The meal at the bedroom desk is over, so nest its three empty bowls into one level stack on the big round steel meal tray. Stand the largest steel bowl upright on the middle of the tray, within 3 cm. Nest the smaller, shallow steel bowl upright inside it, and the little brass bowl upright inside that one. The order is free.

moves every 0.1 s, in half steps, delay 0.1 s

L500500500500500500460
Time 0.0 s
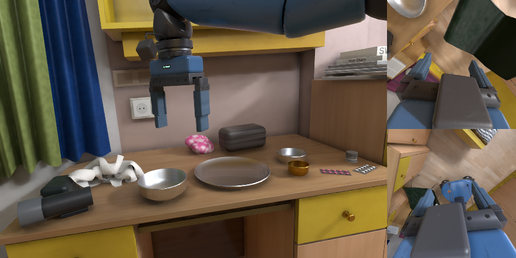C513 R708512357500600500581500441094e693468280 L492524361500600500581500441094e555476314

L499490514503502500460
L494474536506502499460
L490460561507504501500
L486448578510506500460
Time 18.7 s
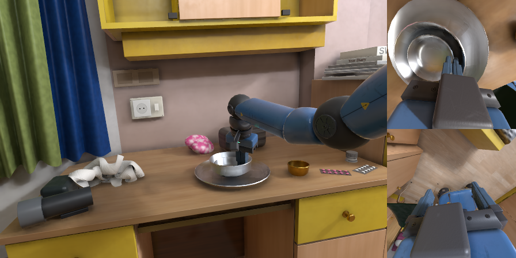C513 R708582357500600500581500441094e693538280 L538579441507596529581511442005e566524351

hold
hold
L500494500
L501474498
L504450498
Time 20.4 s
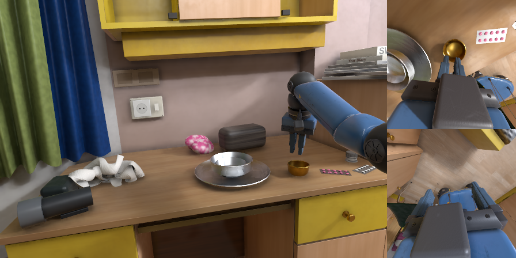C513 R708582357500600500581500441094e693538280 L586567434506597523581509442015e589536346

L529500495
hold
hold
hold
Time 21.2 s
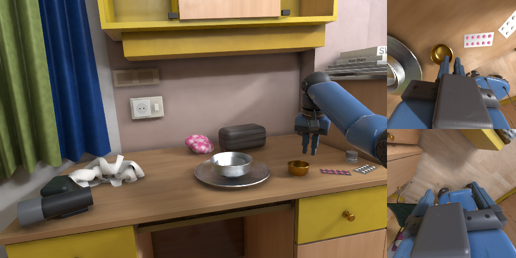C513 R708582357500600500581500441094e693538280 L593568433506597522581508442015e592537345

L497552497
L498544499
L500532500
L500518500
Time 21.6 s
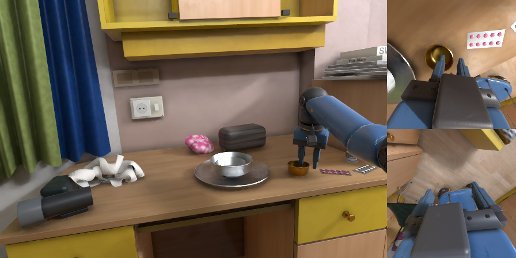C513 R708582357500600500581500441094e693538280 L592579433506598521581507442032e592539343

hold
hold
hold
L500498500500500500468
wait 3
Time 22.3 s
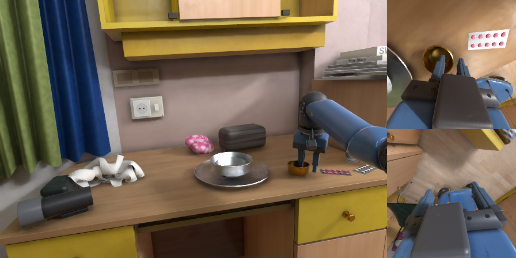C513 R708582357500600500581500441094e693538280 L592582433506598521581507442032e592539342

hold
hold
hold
hold
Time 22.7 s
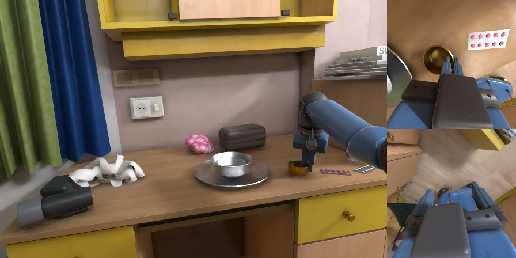C513 R708582357500600500581500441094e693538280 L592582433506598521581507442008e592539342

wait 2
L498472499
L496442499
L480420502
L458414507
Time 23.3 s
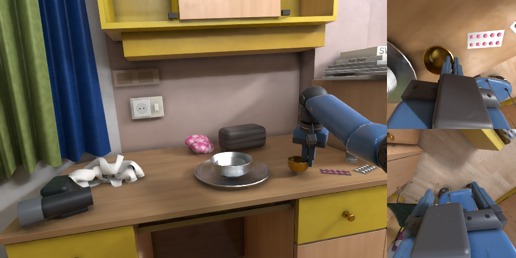C513 R708582357500600500581500441094e693538280 L592575433506598521581508442008e592538343

L430434513
L407464517
L395488518
L394500520
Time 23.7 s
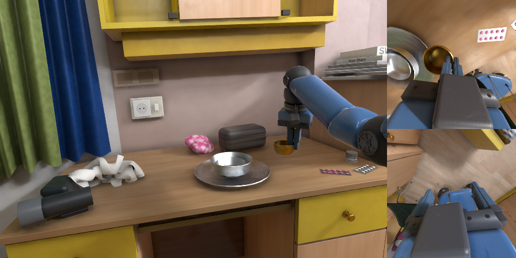C513 R708582357500600500581500441094e693538280 L578562436506598521581507442008e585532349

L395502518
L394502517
L394504517
L397504520
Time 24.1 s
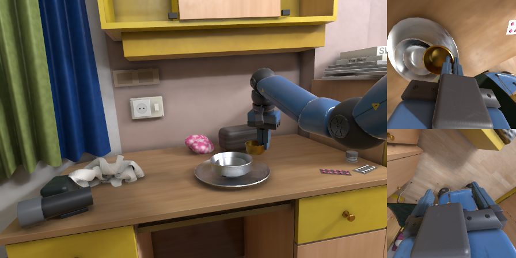C513 R708582357500600500581500441094e693538280 L554562440507598521581507441008e573524354

L415502516
L437500511
L467500506
L489498501
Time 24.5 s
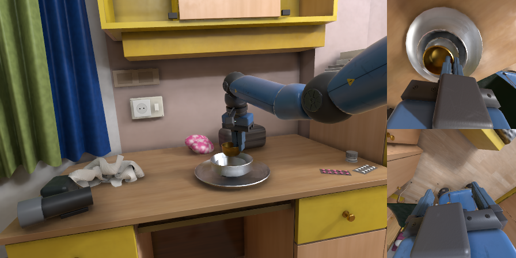C513 R708582357500600500581500441094e693538280 L535563444507598521581507441008e562512358

hold
hold
L505524497
L507550495
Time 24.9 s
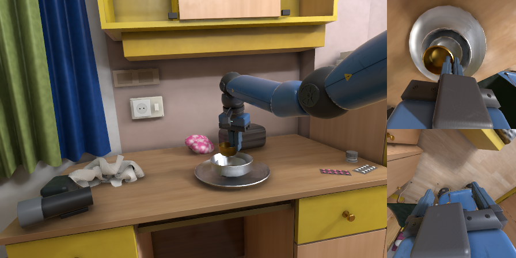C513 R708582357500600500581500441094e693538280 L533563444506598521581507442008e562511358

L505560497
L503554500502500501500
L501542498
L500526497
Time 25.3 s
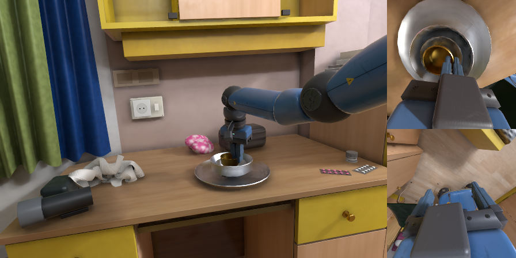C513 R708582357500600500581500441094e693538280 L534575443506598521581508442008e562513357

L498512499
hold
hold
hold
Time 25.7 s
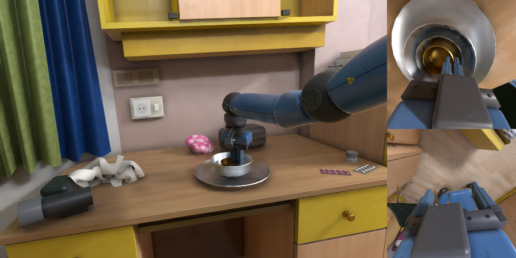C513 R708582357500600500581500441094e693537280 L534579443506597522581508442008e562512358

L500502500500500500510
L500502500500500500506
hold
hold
hold
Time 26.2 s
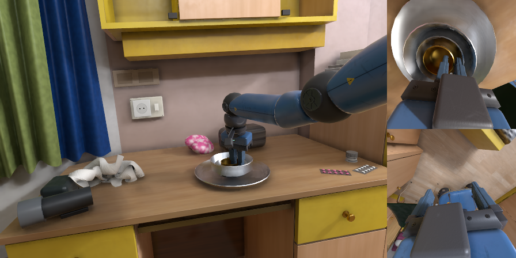C513 R708582357500600500581500441094e693538280 L534579443506597522581508442014e562512358

hold
L500482500
L500452500
L500432500
